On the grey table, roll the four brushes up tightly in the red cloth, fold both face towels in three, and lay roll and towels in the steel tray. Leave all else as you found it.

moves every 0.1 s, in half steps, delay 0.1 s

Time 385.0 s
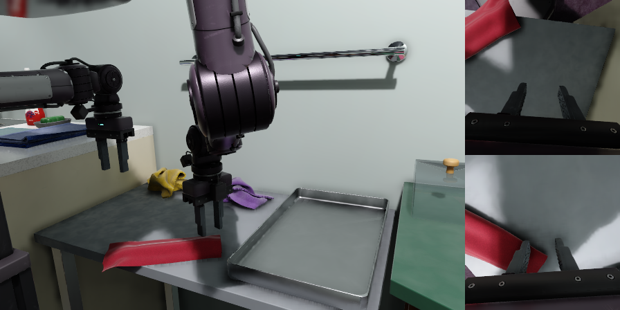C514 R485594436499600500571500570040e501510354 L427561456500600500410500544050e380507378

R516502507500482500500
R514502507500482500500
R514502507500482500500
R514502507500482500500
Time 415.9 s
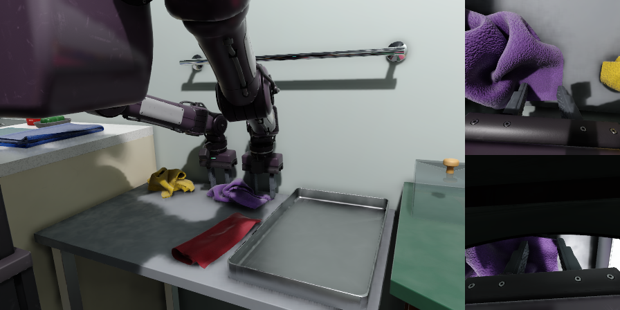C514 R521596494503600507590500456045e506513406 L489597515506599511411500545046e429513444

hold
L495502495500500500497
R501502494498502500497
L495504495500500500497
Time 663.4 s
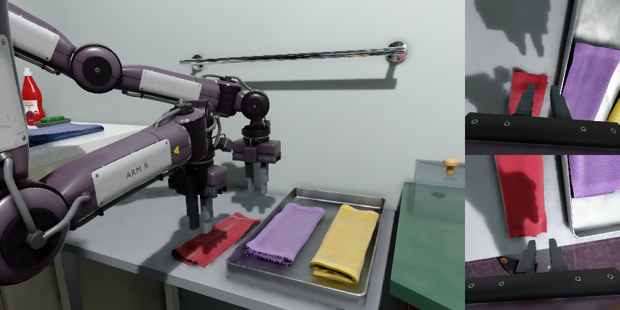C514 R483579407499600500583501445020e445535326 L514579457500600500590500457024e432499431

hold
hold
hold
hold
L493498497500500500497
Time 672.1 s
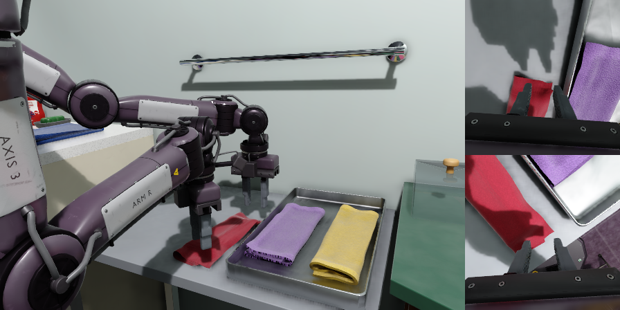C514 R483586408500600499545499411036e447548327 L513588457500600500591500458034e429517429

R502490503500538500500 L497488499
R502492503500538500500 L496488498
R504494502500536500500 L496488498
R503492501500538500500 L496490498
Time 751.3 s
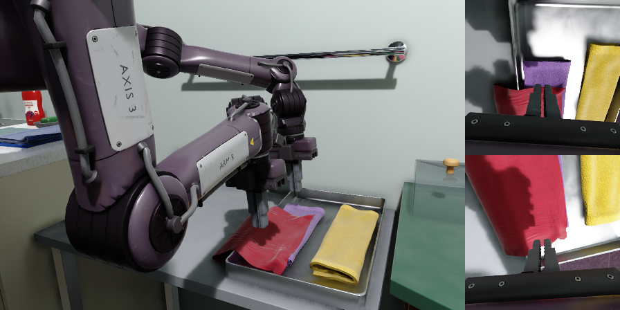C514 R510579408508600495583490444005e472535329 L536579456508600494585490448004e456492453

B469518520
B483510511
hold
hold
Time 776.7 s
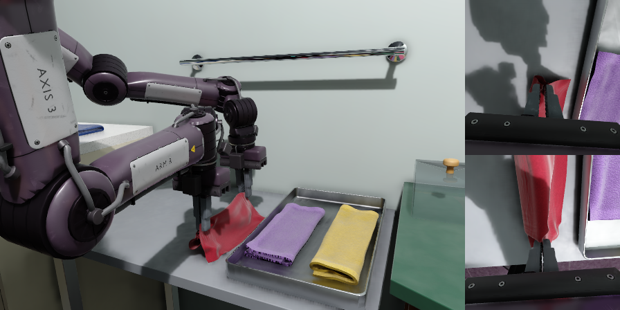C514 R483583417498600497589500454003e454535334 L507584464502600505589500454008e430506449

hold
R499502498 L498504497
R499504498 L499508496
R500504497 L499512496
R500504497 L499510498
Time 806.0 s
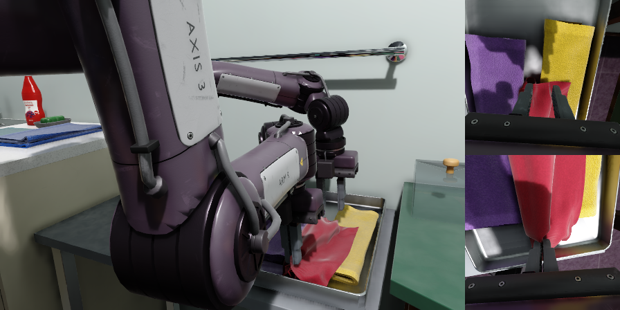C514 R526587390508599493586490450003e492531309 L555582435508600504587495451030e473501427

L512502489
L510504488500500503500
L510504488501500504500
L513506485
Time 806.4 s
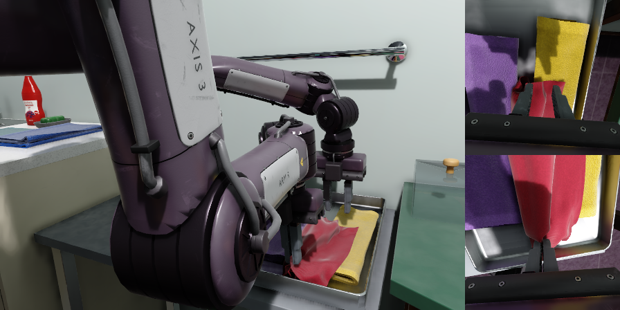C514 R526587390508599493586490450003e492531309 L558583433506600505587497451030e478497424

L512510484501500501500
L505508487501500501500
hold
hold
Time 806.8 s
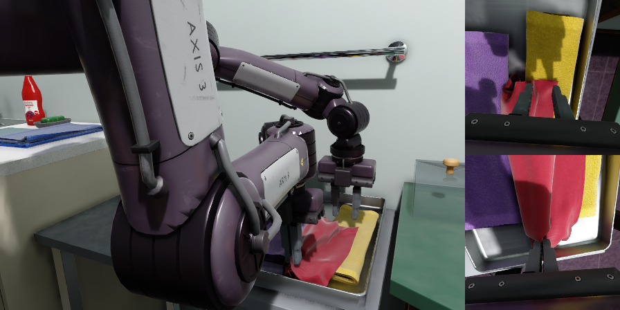C514 R526587390508599493586490450003e492531309 L561585430503600506587500451030e483493418

hold
hold
hold
hold
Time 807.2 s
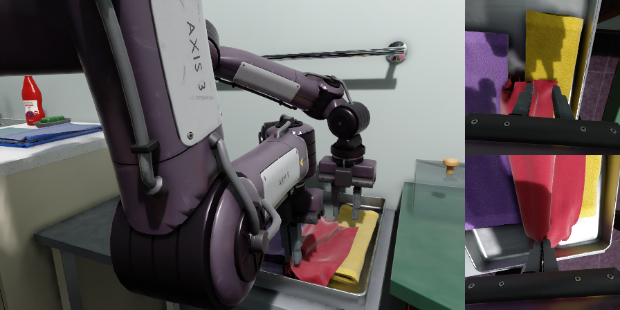C514 R526587390508599493586490450003e492531309 L562585430503600506587500451030e483493418

L494496497
hold
hold
L493504498
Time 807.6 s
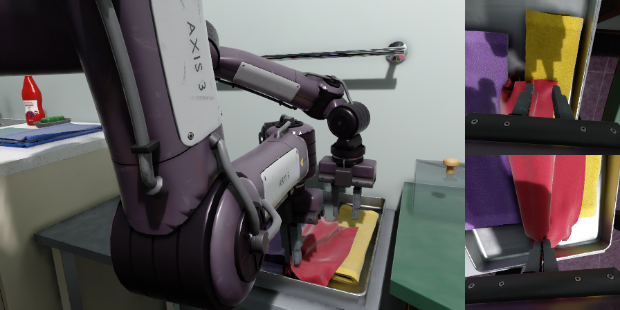C514 R526587390508599493586490450003e492531309 L561585430503600506587500451030e483493418

L493508498501502499500
L493510498e496510496
L494510500e497510494
L494512500501500499500e499508493
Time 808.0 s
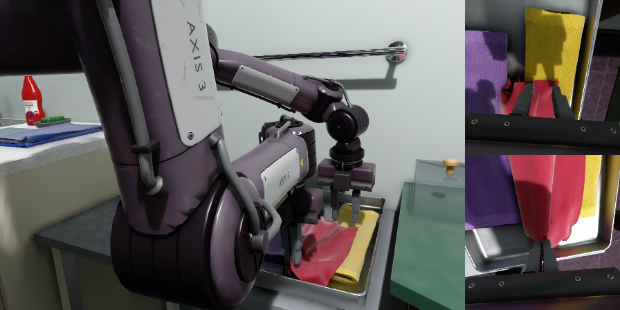C514 R526587390508599493586490450003e492531309 L561587430504600507587500450030e482494418

L494512500e499506493
L494510500e499506493
L493510498e499506493
L494510497503500500500e499506493
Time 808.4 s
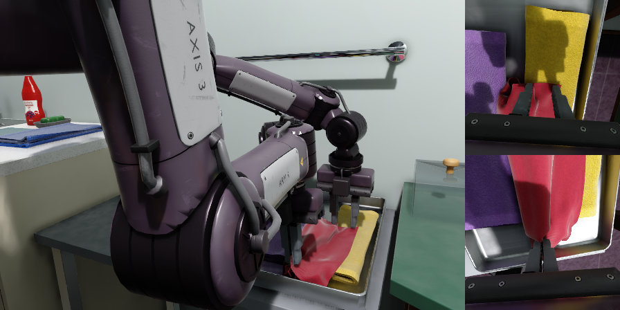C514 R526587390508599493586490450003e492531309 L561590430504600507587500450030e481496417

L494510497e499506493
Le500502494
hold
hold
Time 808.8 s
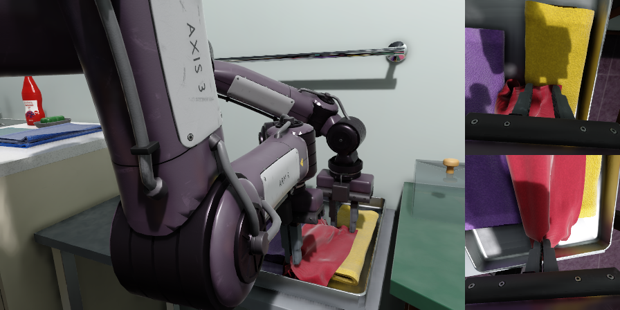C514 R526587390508599493586490450003e492531309 L560593430504600508587501450030e480498416

hold
L496498498500500500496
hold
hold
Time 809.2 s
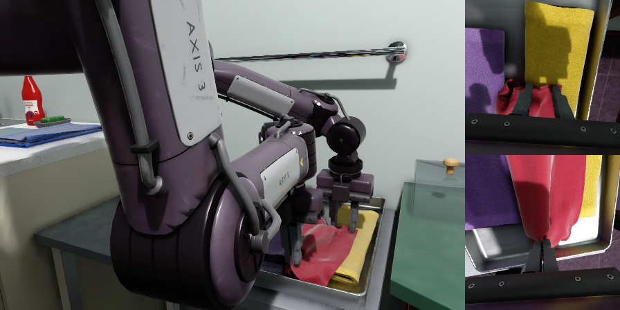C514 R526587390508599493586490450003e492531309 L560593430504600508587501450030e481498416

L494496500
L494496500500500500496
hold
L496496498499500499496
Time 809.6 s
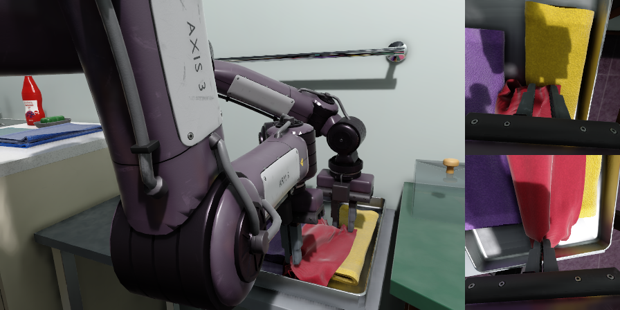C514 R526587390508599493586490450003e492531309 L560593430503600508587501450022e481498416

hold
L496498498501500499496
hold
L496498498500500500496
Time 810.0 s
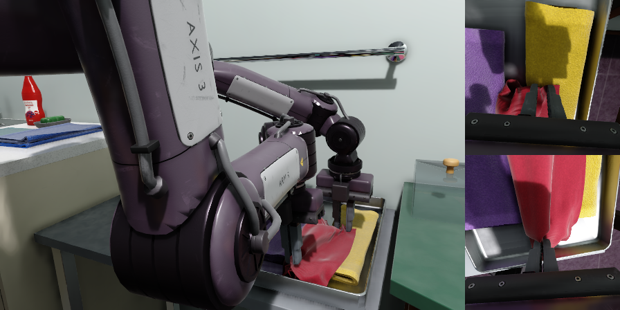C514 R526587390508599493586490450003e492531309 L560593430504600508587501450014e480499416

hold
L496496498500500500497
hold
L496496498500500500497
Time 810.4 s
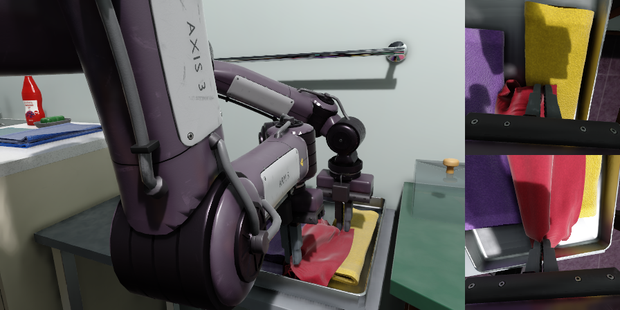C514 R526587390508599493586490450003e492531309 L560593430504600508587501450005e480498416

hold
hold
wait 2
L494498500500500500506
hold
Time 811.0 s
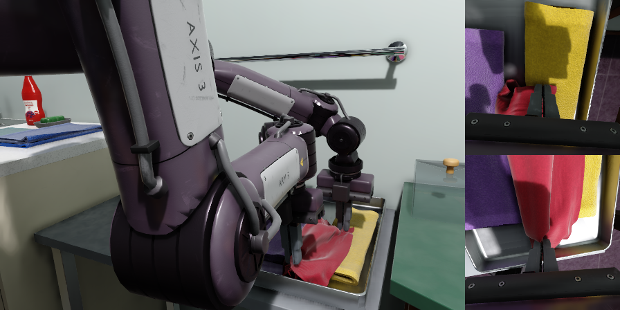C514 R526587390508599493586490450003e492531309 L561593430504600508587501450002e481498416

hold
L494496497
hold
hold
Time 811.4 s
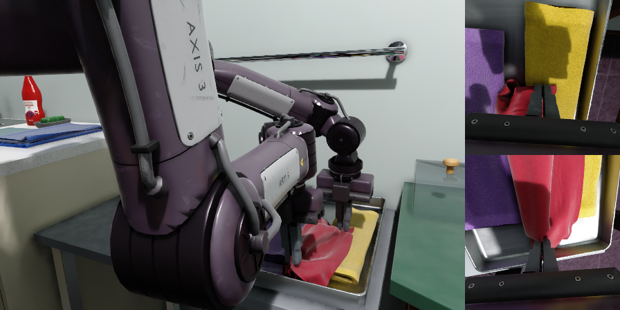C514 R526587390508599493586490450003e492531309 L560593430504600508587501450002e481498416

hold
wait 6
L497488497497500497500
L499478496496500496500
L499476499496498496500
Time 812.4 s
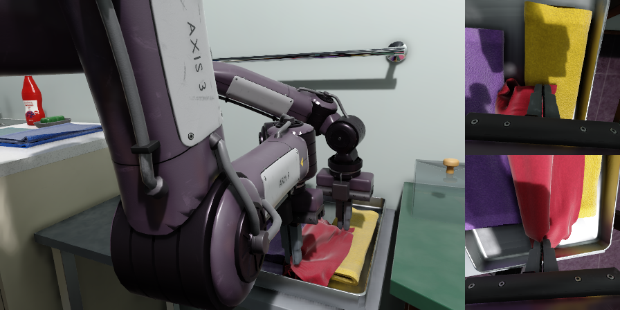C514 R526588390508599493586490450003e492531309 L561591429505600507587499450002e480499417

L499478499496498496500
L499482496495500494500
L499482496495500494500
L500482497497500494500
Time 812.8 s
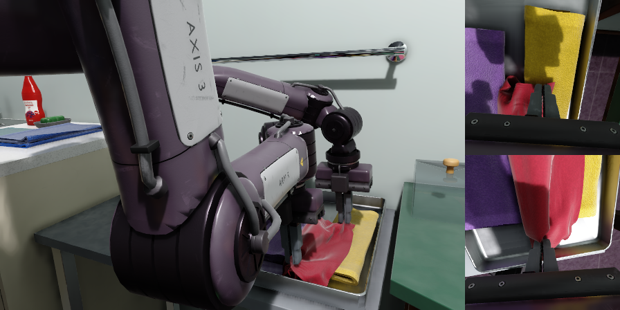C514 R526587390508599493586490450003e492531309 L561588429509600504587494451002e476502420

L500484497497500494500
L499488496496500496500
L502486496496500496500
L503486497497500497500
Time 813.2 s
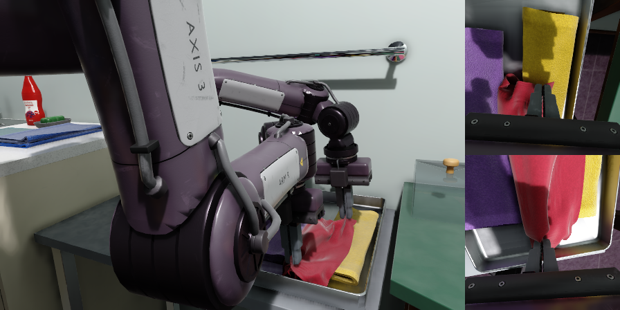C514 R526587390508599493586490450003e492531309 L562585429512599501587490451002e474504421

L502488496496500496500
L502490496497500494500
L502492496497500494500
L502492496496500496500
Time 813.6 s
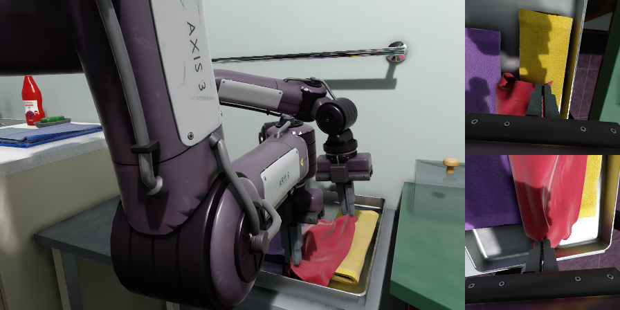C514 R526587390508599493586490450003e492531309 L563582428516599499586486451002e472505422

L502492496496500496500
hold
hold
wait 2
L499498499
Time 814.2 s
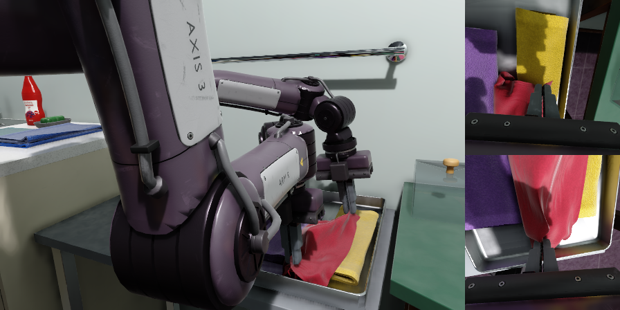C514 R526587390508599493586490450003e492531309 L563582428518598497586482452002e472505423

L501498499
hold
hold
hold
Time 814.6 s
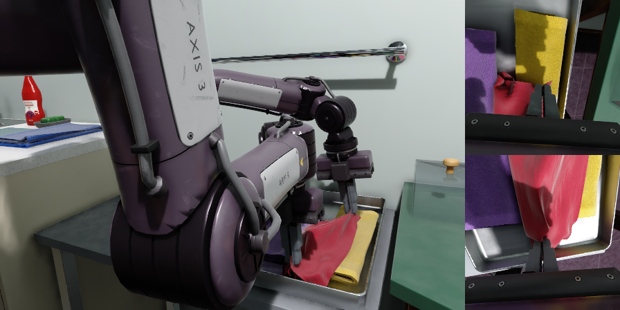C514 R526587390508599493586490450003e492531309 L564582428518598497586483452002e472505423

hold
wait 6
R494500503499500496500
R488502505499500493500
R490502504499500493500
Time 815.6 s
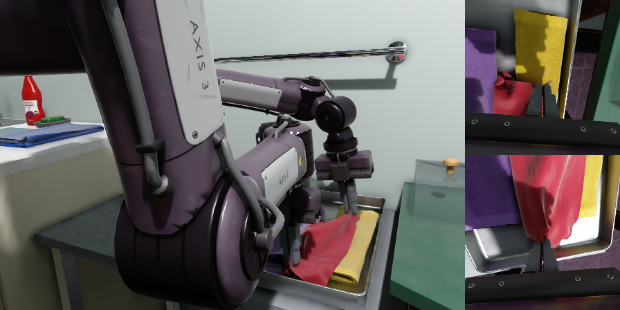C514 R525588390510599493586488450003e493531309 L564582428518598497586483452002e472505423

R493500501497500494511
R494500500499500496500
hold
hold
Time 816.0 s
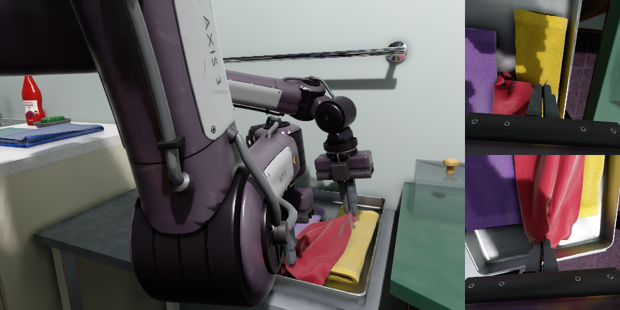C514 R523588391514599492585484450009e496531308 L564582428518598497586483452002e472505423

hold
hold
hold
hold
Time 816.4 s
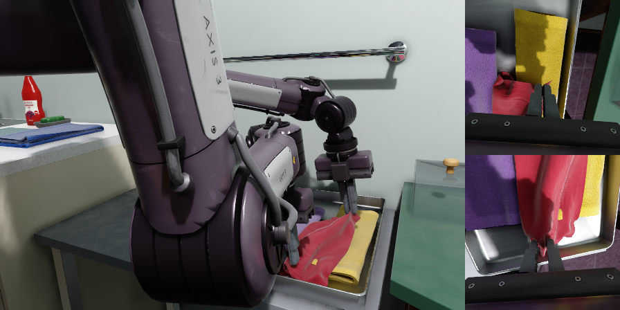C514 R523588391514599492585484450014e496531308 L564582428518598497586483452002e472505423

R499498499
R499492499501500501500
R500482497501500504500
R499474496501500504500
R497470494501500504500
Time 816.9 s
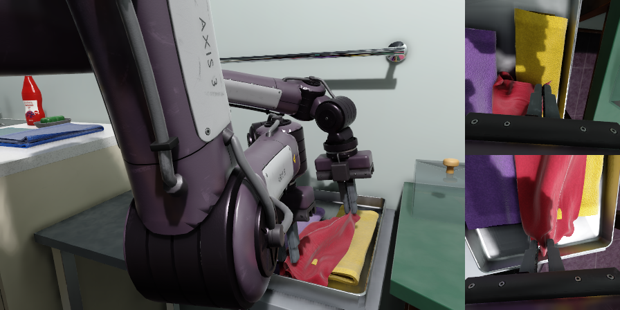C514 R524586391512599493585486450014e494531308 L564582428518598497586483452002e472505423

R497472494501500504500
R500478494501500504516
R507488496503502503500
R516496499503504503500
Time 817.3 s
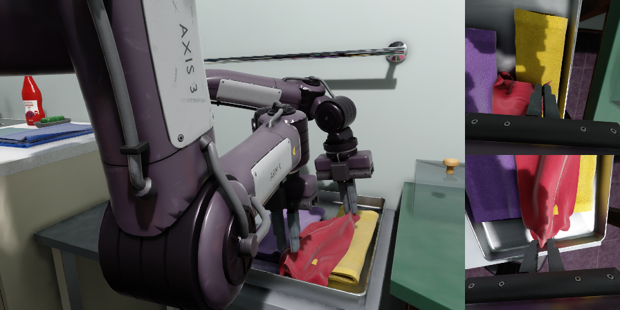C514 R524581390509599494586489450014e490531309 L564582428518598497586483452002e472505423

R524498500503504503500
R533498500503504500500
R537500499503506500500
R538500500504506502500
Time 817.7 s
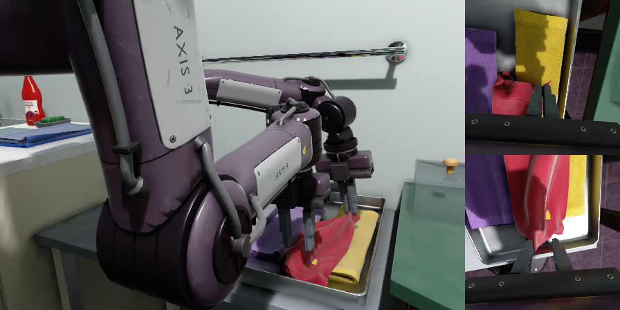C514 R529580390507600496584492447030e490531310 L564582428518598497586483452002e472505423

R535498503504504502500
R531498501504504502500
R525500501503502503500
R520502501
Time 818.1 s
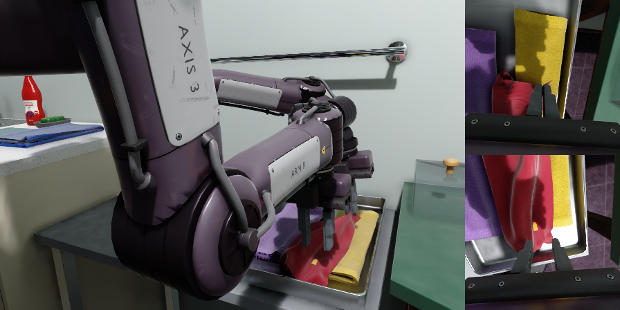C514 R537581390505600498583495444030e492531313 L564582428518598497586483452002e472505423

R517506501503500503500
R515510502
R513514502501500504500
R511514501501500504500
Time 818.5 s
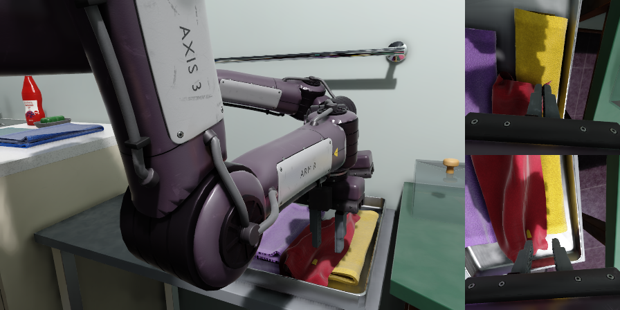C514 R541582391502600500582498443030e493530315 L564582428518598497586483452002e472505423

R506508500
hold
R499498499
hold
R497500500
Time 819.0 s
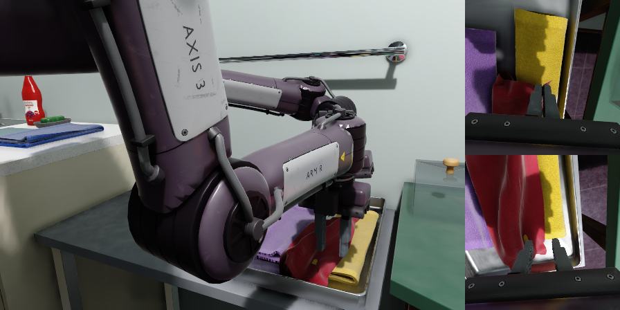C514 R543584391500600500582500443030e493530316 L564582428518598497586483452002e472505423

R497504506503498500500
R495510513504498499500
R495512515506498497500
R495512513506498497500
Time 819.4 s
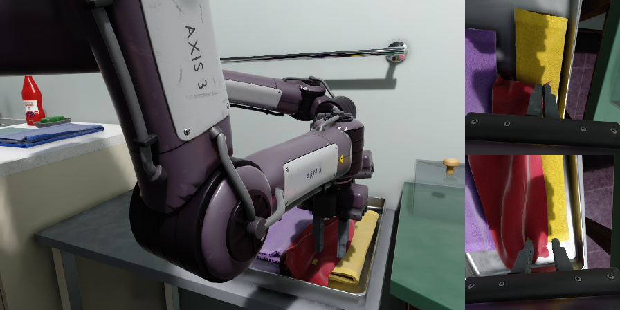C514 R542585393501600502583500444030e494530316 L564582428518598497586483452002e472505423

R495510510506496497500
R495510507506496497500
R496510504
R499512501501500499500
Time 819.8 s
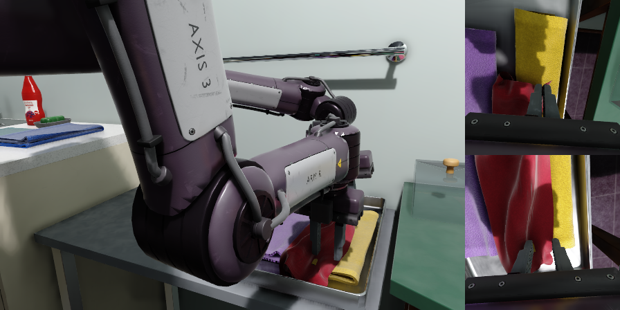C514 R542588395502600506584501446030e494530315 L564582428518598497586483452002e472505423

R499510501
R499510499
R499510499
R497510500
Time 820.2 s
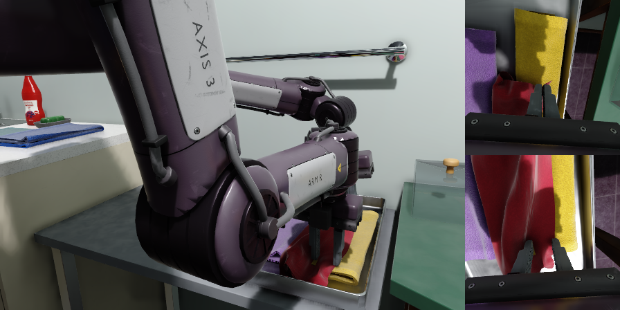C514 R542591395503600506584501446029e495530314 L564582428518598497586483452002e472505423

hold
R499500499500500500497
hold
hold
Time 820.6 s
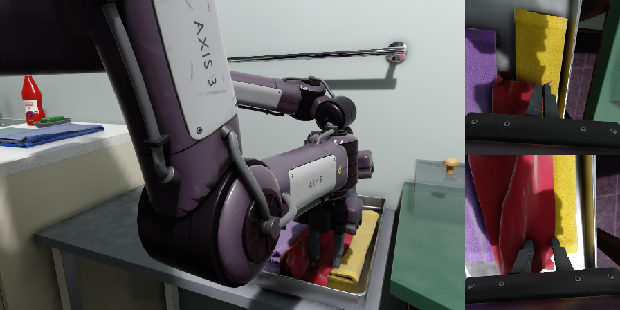C514 R542592395503600506584501446029e496530314 L564582428518598497586483452002e472505423

R497498500500500500496
hold
R500498500500500500503
hold
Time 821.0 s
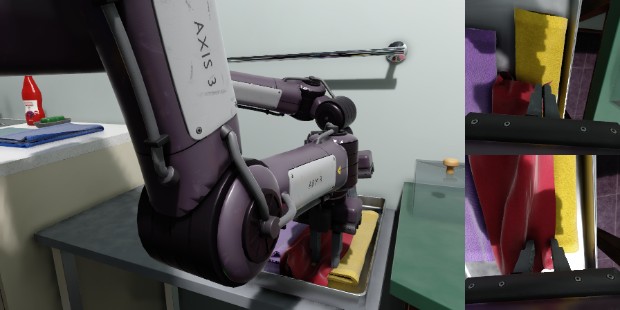C514 R541592396503600506584501446025e496530314 L564582428518598497586483452002e472505423

R499500499
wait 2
R499498499
R499498499500500500496
hold
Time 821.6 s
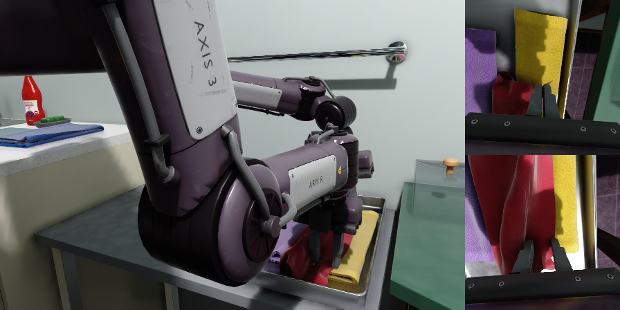C514 R542592396503600506584501446028e496530315 L564582428518598497586483452002e472505423

hold
hold
R499498499500500500496
hold
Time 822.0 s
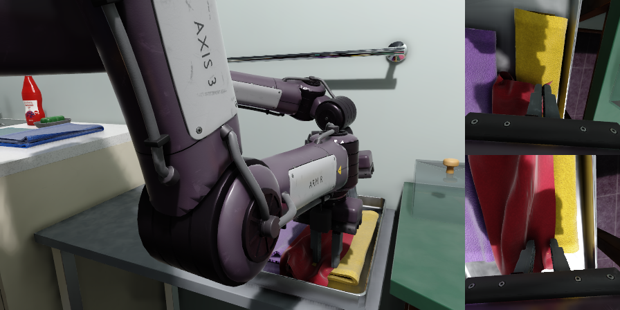C514 R542592396503600506584501446024e496530315 L564582428518598497586483452002e472505423

R499498499500500500496
hold
R499500499501500499496
hold
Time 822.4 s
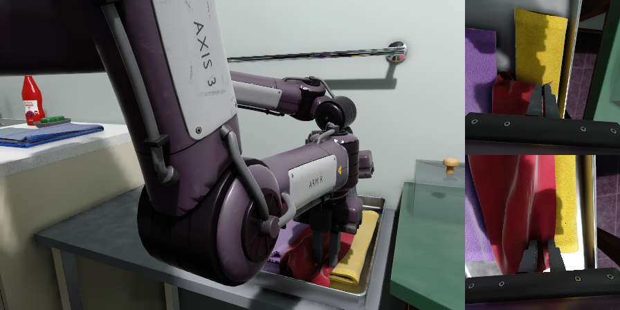C514 R542592396502600506584501446016e496530315 L564582428518598497586483452002e472505423

R499498499500500500497
hold
R499498501500500500497
hold
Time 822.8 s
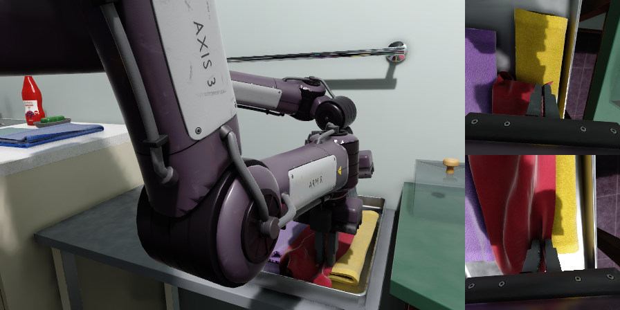C514 R542592396503600507584501446008e496530314 L564582428518598497586483452002e472505423

R499500499500500500497
hold
hold
R499498499499500499506
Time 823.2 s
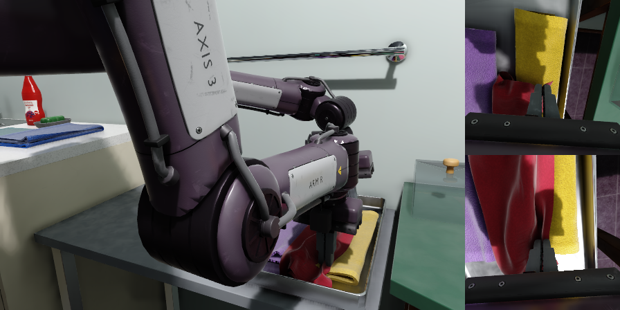C514 R542592396503600507584501446002e496530315 L564582428518598497586483452002e472505423

hold
hold
hold
hold
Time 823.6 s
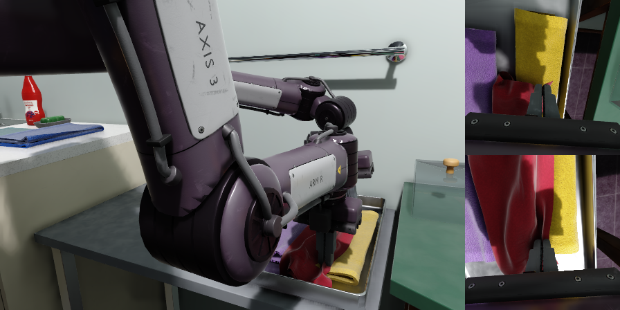C514 R542592396503600506584501446002e496530314 L564582428518598497586483452002e472505423

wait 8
R497494500
R496490498500500497500
R496490498
R497490500499500496500
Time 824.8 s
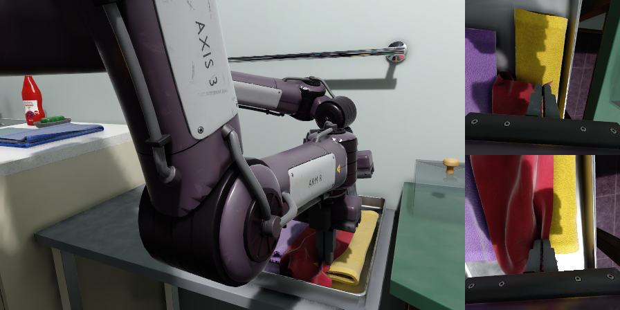C514 R541591396504600506584500446002e496530314 L564582428518598497586483452002e472505423

R497488500
R499488499497500497500
R497488497
R499488499499500496500
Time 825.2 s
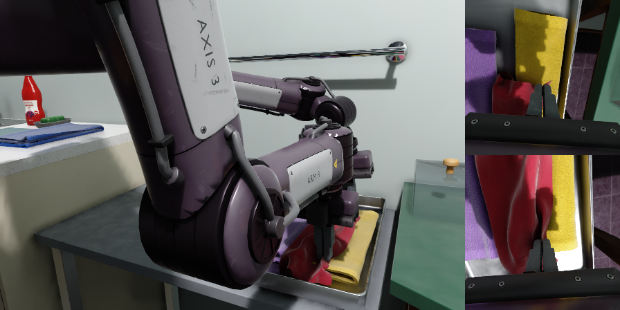C514 R541589396506600505584497446002e496530314 L564582428518598497586483452002e472505423

R499488499499500496500
R500488497499500496500
R500488497499498496500
R500488497497498497500
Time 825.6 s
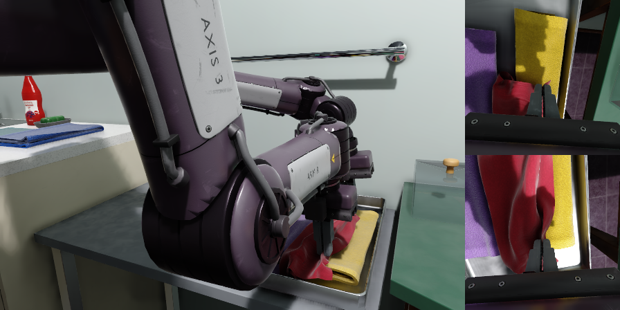C514 R541587396508600504584495446002e497530313 L564582428518598497586483452002e472505423

R500488497497498497500
R501488499499500496500
R503488497497500494500
R503486494
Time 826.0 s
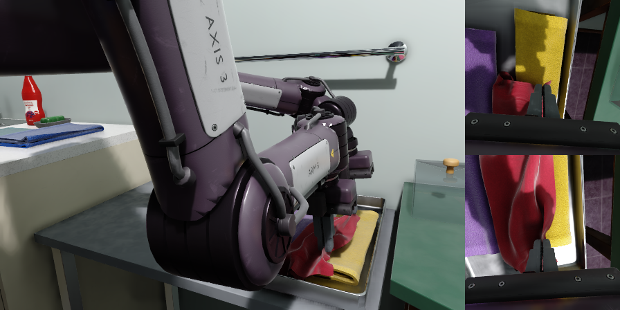C514 R541585395512599502585491447002e498530312 L564582428518598497586483452002e472505423

R503486494499498496500
R502488496499498496500
R501492499497500497500
hold
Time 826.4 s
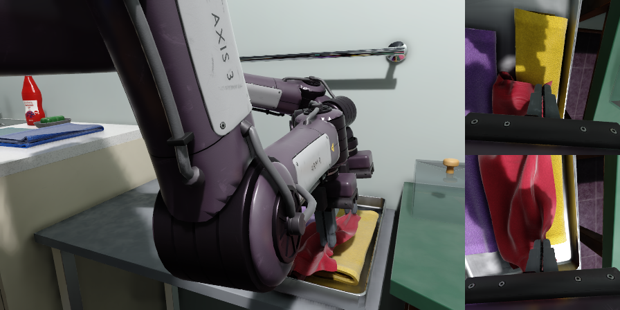C514 R542582394515599501585488448002e499530311 L564582428518598497586483452002e472505423

hold
hold
R499494499 L494492500
R497490500 L494488500
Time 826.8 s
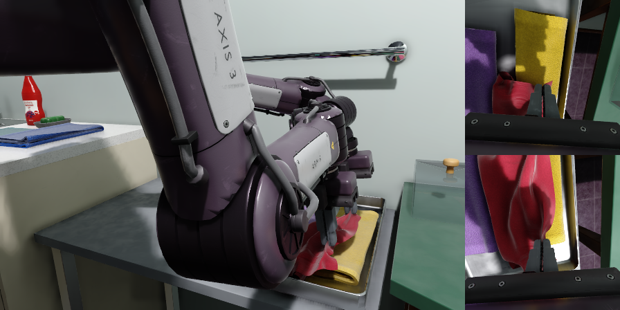C514 R543582395515599500585487448002e500529312 L564582428518598497586483452002e472505423

R496488498501502499500 L493486501
R496488498 L493486501
R497490500500502500500 L494486500
R497490500 L496488501499502501500
